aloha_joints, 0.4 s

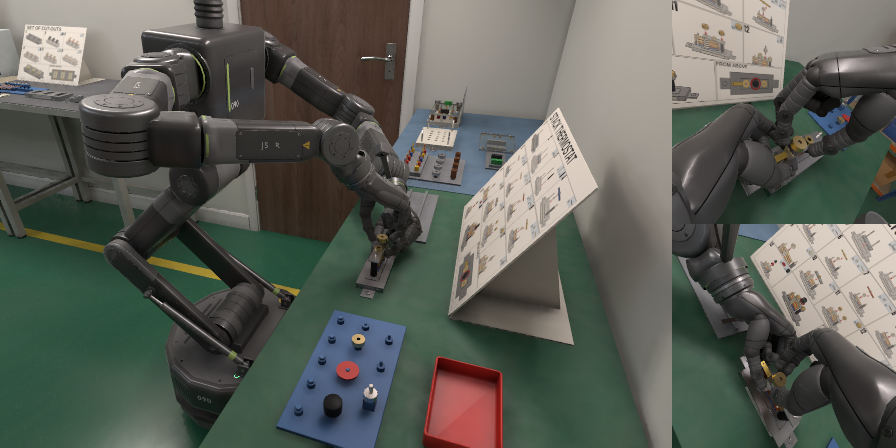R joints 94 65 -98 105 81 -47 12, 509 -269 71, -1 0 -100, 85 52 -1, 23, tips 14 28 124, 23 66 126, 6 66 126, -10 40 66, -22 39 60. L joints 66 -2 -83 60 91 -17 41, 513 -267 34, -32 -82 -47, -93 36 0, 6, tips 15 -32 124, 15 -61 125, 7 -44 65, -10 -42 57, -21 -41 52. Torso joints 253. Base. Camera 627 -962 491, -25 83 -50, 95 30 1
[1.159, -0.027, -1.444, 1.050, 1.591, -0.295, 0.710, 0.06, 0.015, -0.032, 0.124, 0.015, -0.061, 0.125, 0.007, -0.044, 0.065, -0.010, -0.042, 0.057, -0.021, -0.041, 0.052, 1.641, 1.139, -1.702, 1.838, 1.408, -0.814, 0.213, 0.24, 0.014, 0.028, 0.124, 0.023, 0.066, 0.126, 0.006, 0.066, 0.126, -0.010, 0.040, 0.066, -0.022, 0.039, 0.060, 0.253, 0.000, 0.000, 0.000]

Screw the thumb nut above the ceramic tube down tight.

[1.158, -0.028, -1.442, 1.048, 1.596, -0.298, 0.702, 0.00, 0.015, -0.040, 0.123, 0.016, -0.056, 0.124, 0.007, -0.044, 0.065, -0.010, -0.043, 0.057, -0.021, -0.041, 0.052, 1.572, 1.097, -1.616, 1.648, 1.867, -0.891, -0.570, 0.13, 0.015, 0.033, 0.124, 0.023, 0.060, 0.126, 0.006, 0.060, 0.126, -0.010, 0.040, 0.066, -0.021, 0.039, 0.060, 0.253, 0.000, 0.000, 0.000]
